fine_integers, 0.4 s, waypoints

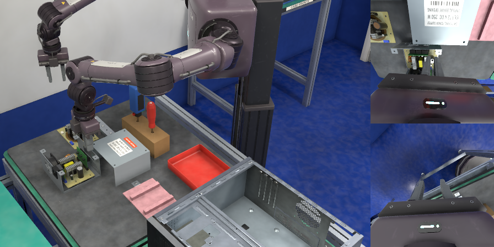R 630 -204 118, -1 -1 -100, -100 -7 1, 41. L 503 236 126, 0 0 -100, -44 90 0, 8. Base. Camera 389 1519 1183, -12 -78 -61, -99 14 2
62994,-20364,11782,22901,-21347,-25,4061,50336,23574,12638,7159,-30571,25,791,0,0,0

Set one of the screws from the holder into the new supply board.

63042,-20448,11750,22965,-21402,54,4061,50825,25484,11520,8181,-30388,-1,1,-18,53,2
